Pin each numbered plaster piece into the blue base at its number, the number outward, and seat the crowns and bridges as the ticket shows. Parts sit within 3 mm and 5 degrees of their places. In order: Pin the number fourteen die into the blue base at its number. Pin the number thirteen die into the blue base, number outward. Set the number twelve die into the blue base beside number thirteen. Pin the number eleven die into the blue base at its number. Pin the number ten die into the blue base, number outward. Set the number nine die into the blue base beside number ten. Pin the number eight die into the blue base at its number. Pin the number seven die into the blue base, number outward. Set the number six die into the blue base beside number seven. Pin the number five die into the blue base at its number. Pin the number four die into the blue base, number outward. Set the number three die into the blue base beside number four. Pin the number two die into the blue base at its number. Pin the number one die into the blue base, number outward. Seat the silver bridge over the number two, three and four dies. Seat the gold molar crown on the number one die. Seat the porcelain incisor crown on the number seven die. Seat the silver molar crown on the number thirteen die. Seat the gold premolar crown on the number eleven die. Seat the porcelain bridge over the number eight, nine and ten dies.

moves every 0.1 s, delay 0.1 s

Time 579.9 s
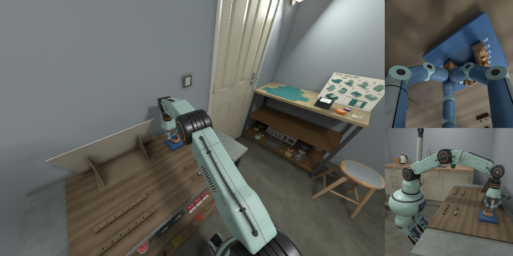C538 R464646412500600500590500457002t500490632i508505633m492504633e503567336

R500500500
hold
hold
hold
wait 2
R500499500
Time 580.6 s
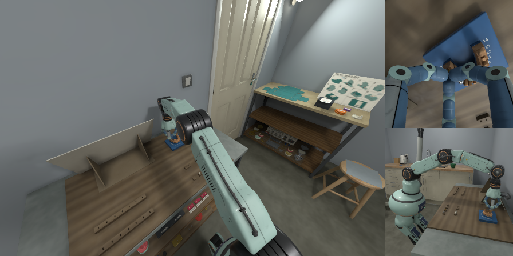C538 R464646412500600500590500457002t500490632i508505633m492504633e503567336

hold
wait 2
R500501500
hold
R500501500
hold
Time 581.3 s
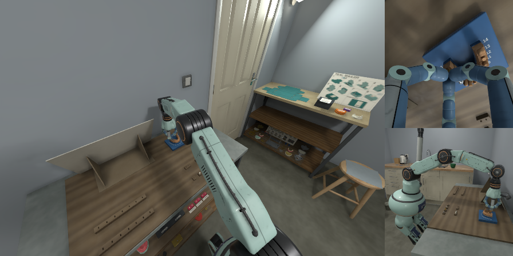C538 R464646412500600500590500457002t500490632i508505633m492504633e503567336

hold
R500500500
hold
R500499499
hold
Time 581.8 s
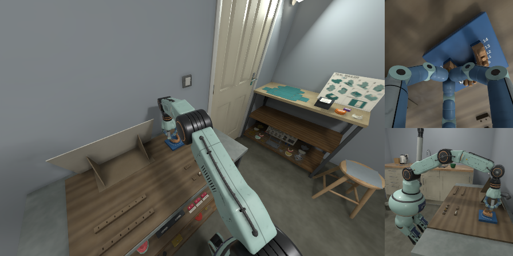C538 R464646412500600500590500457002t500490632i508505633m492504633e503567336

R500500499
R500502499
hold
Rt500502499i499499499m502498498
hold
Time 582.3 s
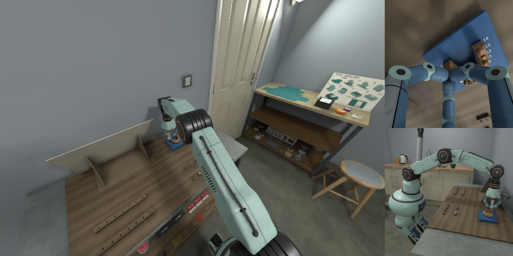C538 R464646412500600501590500457002t500490632i508505633m492505633e503566335

hold
R500500500
R500499501
hold
R499500502
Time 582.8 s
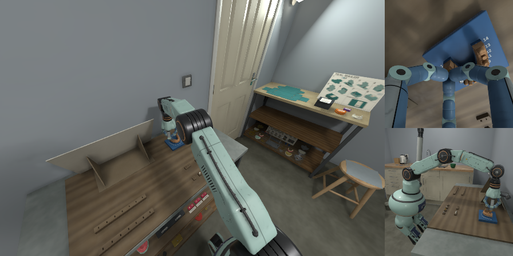C538 R464646412500600500590500457002t500490632i508505633m492504633e503566335

hold
R499501501
R500501500
hold
hold
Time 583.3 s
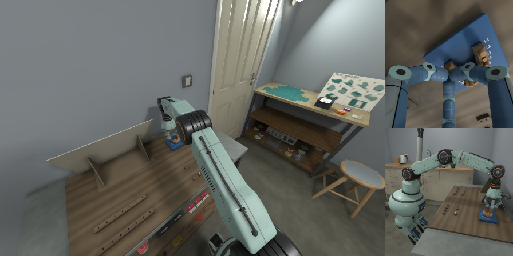C538 R464646412500600500590500457002t500490632i508505633m493504633e502567336

hold
R500500500
R500499500
R501499500
hold
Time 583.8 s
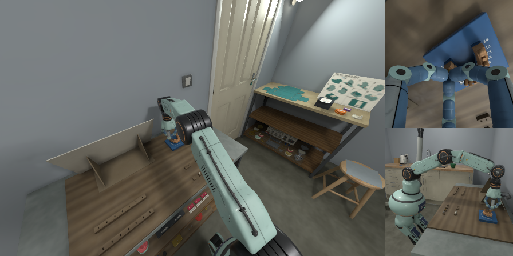C538 R464646412500600500590500457002t500490633i508505633m493504633e502567336

R501501499
hold
R500501500
hold
hold
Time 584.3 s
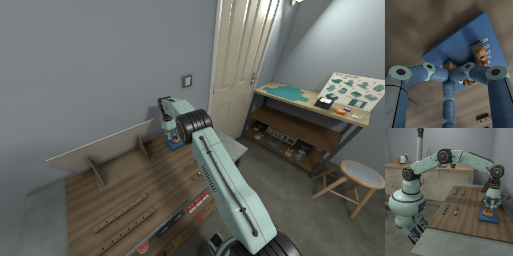C538 R464646412500600501590500457002t500490633i508505633m493504633e503567336

R500500500
R500499500
R500499501
R499499501
R499501501
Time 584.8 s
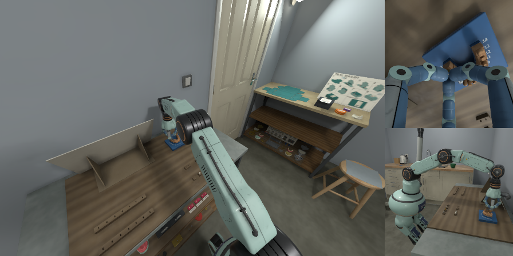C538 R464646412500600500590500457002t500490632i508504633m493504633e503567336

hold
R500501500
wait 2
R500500500
R500499500
R501499499
hold
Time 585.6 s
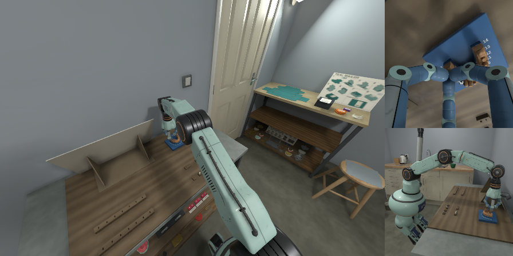C538 R464646412500600500590500457002t500490632i508504633m493504633e503567336

R501500500
R501501500
R500501500
hold
hold
R500501500
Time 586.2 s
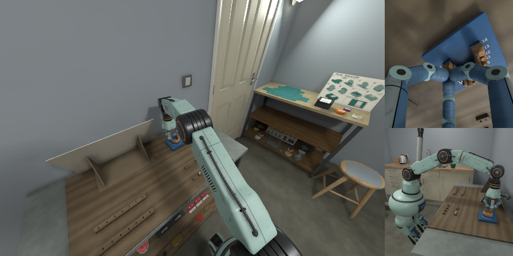C538 R465646412500600500590500457002t500490632i508504633m493504633e503567336

hold
R500502500
hold
R500500500
hold
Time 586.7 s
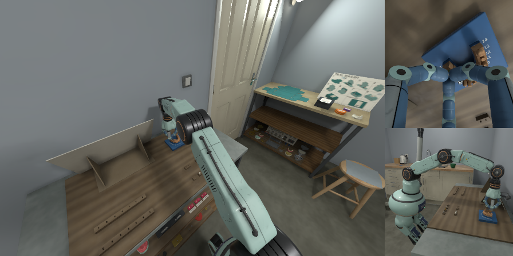C538 R464646412500600501590500457002t500491632i508504632m493504632e503567336

hold
hold
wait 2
R500499500
hold
R498499500
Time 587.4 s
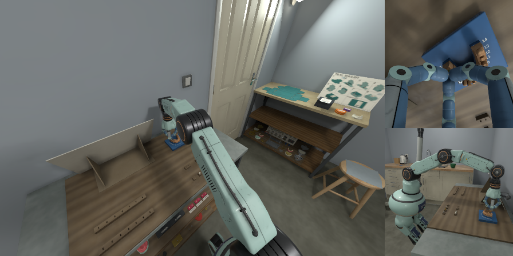C538 R465646412500600500590500457002t500491632i508504633m493504633e503567336

R497500500
R498501500
R499502500
hold
hold
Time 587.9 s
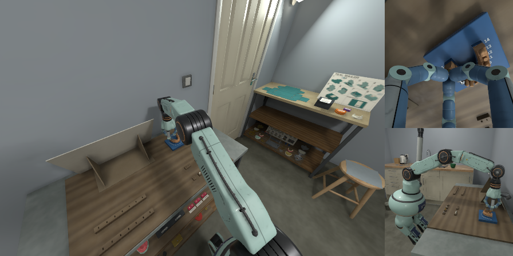C538 R464646412500600501590500457002t500491632i508504632m493504632e502567336

R500500500
hold
R501499499
R502499498
R502500499
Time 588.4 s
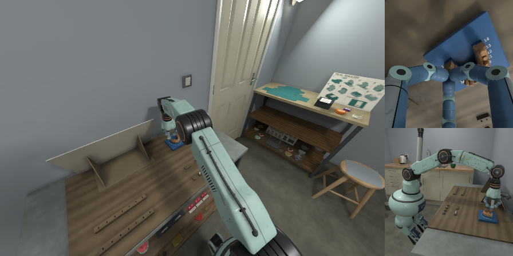C538 R464646412500600500590500457002t500491632i508504633m493504633e502567336

R501502500
hold
hold
R500500500
R500499500
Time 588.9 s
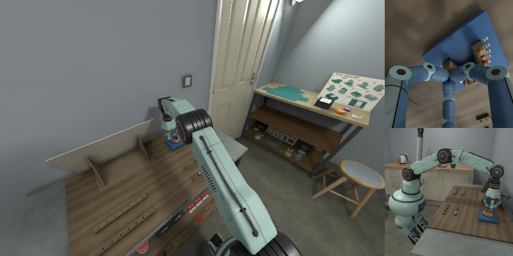C538 R464646412500600501590500457002t500491632i508505633m493504633e503566335

R499499500
R498499500
R498501500
R499502500
hold
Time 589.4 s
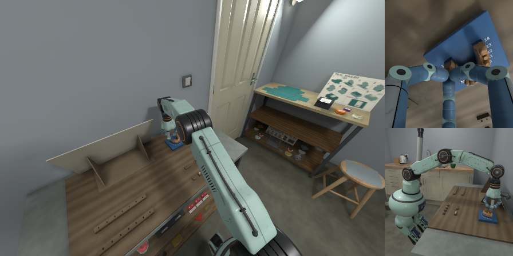C538 R464646412500600500590500457002t500491632i508504632m493504633e502567335

hold
R500499501
R500497501i498500500m502499500
R500495500
R500495500
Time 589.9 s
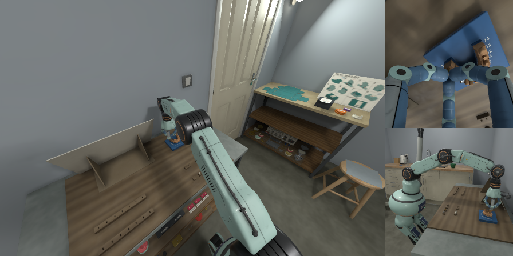C538 R464646412500600500590500457002t500491632i508505633m493504633e502567335

R500497500
hold
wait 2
R501501500
R502502500
R501502500
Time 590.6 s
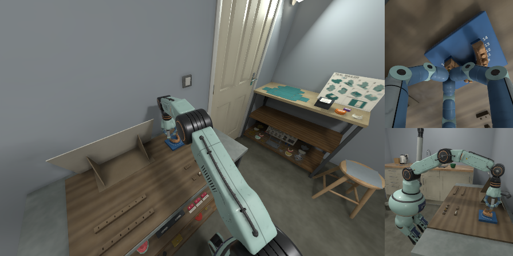C538 R464645412500600500590500457002t500491632i508505633m493504633e503566335

R500502500
hold
hold
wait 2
R500501500
R500502500
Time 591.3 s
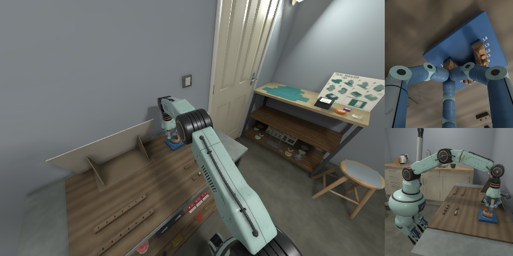C538 R464645412500600500590500457002t500491632i508505633m493504633e503566335

R500502500
R500501500
R500501500
R500502500
hold
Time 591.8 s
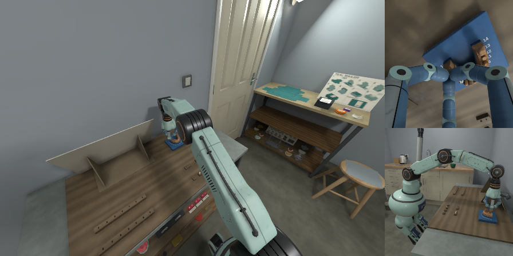C538 R464646412500600500590500457002t500491632i508505633m493504633e503567336

R500501500
R500501500
R500502500
hold
R500500500
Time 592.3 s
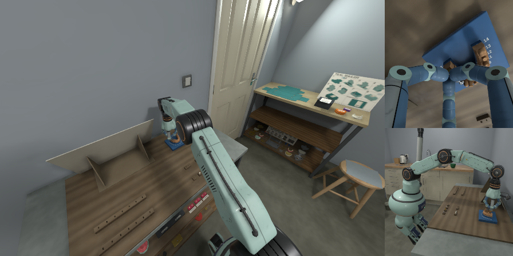C538 R464647412500600501590500457002t500491632i508505633m493504633e503567336

hold
hold
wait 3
Rt500501499m501500499
Rt500501500i499500500
Rt500499500i501501500m499501500
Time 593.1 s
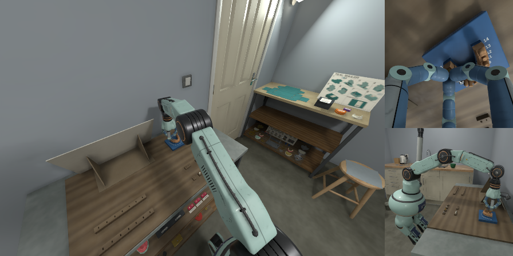C538 R464647412500600500590500457002t500491632i508505633m493504633e503567336

Rt500496500i503502500m497502500
Rt500494500i506503500m494503500
Rt500491500i509505500m490506500
Rt500493500m492504500
hold
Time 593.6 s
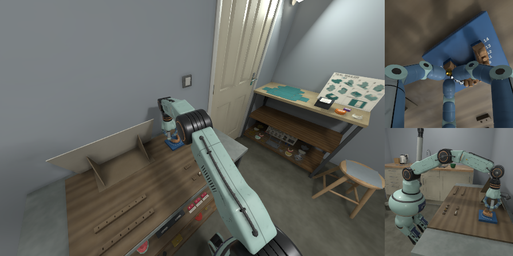C538 R464647412500600500590500457014t500484633i513508633m487508633e503567336

hold
Ri500500499
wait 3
R500497499
R502495498499498500500
R506494492499492500500
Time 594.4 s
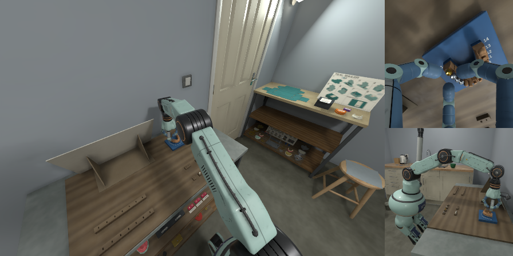C538 R464646412500600500590500457024t500480633i517510632m482510633e503566335

R513496484500483500500
R523497472500471500500
R531498462500461500500
R536498455500454500500
R538499452499450500500
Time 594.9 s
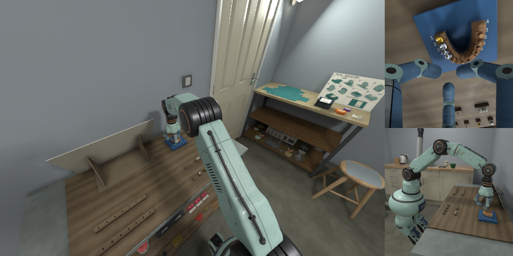C538 R474644400500600501600500498024t500480633i517510632m482510633e508550327

R539500451499448500500
R539500451499449500500
R538499452498450500500
R538500451498449500500
R537506454499451500500
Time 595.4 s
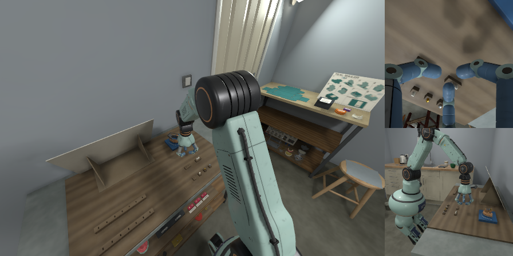C538 R495644373499600501558500581024t500480633i517510632m482510633e519529309

R535511456499453499500
R528516465499463499500
R520519474499473500500
R511517486499485500500
R504512495499495499500
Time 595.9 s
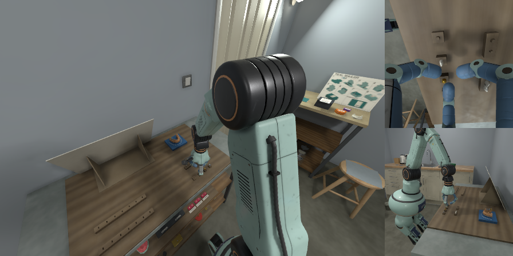C538 R511651353499600500486499599024t500480633i517510632m482510633e525522299

R501506499
R500502500500500500500
R500500500
hold
hold
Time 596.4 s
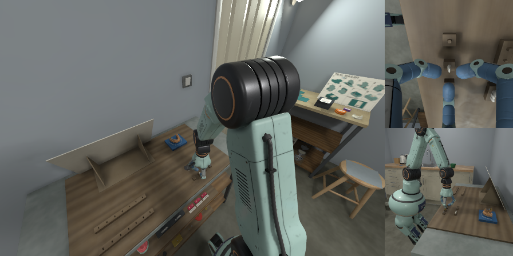C538 R513654351500600500481500598024t500480633i517510632m482510633e525523300

R500503500
R500505500
R500506501
R500505501
R500503500
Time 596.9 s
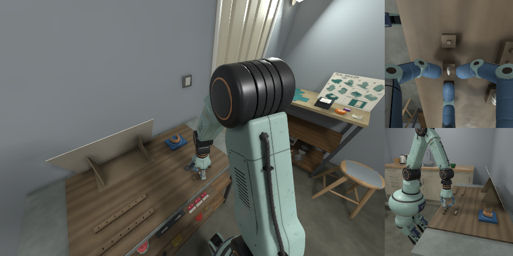C538 R513656352500600500481500598024t500480633i517510632m483510632e524523302

hold
hold
Rm499501501
hold
hold
Rm499501502
Rm498501502
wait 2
Rt500505500i496498500m503498501
hold
Rt500505500i496497500m504498500
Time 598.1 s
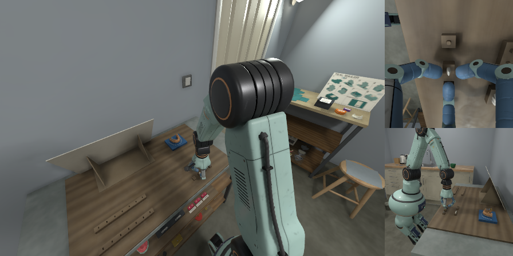C538 R513656352500600500481500598019t500483633i515509632m485509632e524524302

Rt500504500i496497500m504498500
Rt500504500i496497500m504498500
Rt500504500i496498500m504498500
Rt500504500i496498500m504498500
Rt500505500i496498500m504498500
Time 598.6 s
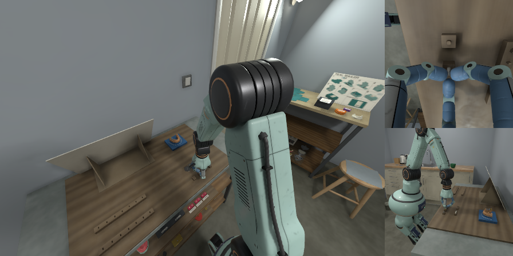C538 R513656352500600500481500598006t500489633i510506633m490506632e524524302

Rt500499500i500500499m504498500
Rt500499499m504498500
Rt500502498i498498498m500500499
Rt500503499
hold
